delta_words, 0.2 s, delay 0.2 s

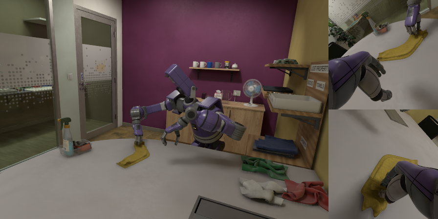R -163 583 1398, -4 99 13, 31 14 -94, 2, tips 15 41 123, 20 58 125, 4 58 125, -12 54 122. L 59 463 1124, -1 100 0, 100 1 -6, 46, tips 15 -16 124, 21 -77 125, 4 -78 125, -13 -78 121. Base. Camera 617, 1 22 97, 100 -4 0

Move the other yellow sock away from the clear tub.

R right 3 up 7 near 8 tipaway 11 tipleft 4 close 2t506535480i500477489m501488494r500499499 L right 0 open 1t500499500i500500500m500500500r500500500 B500500500
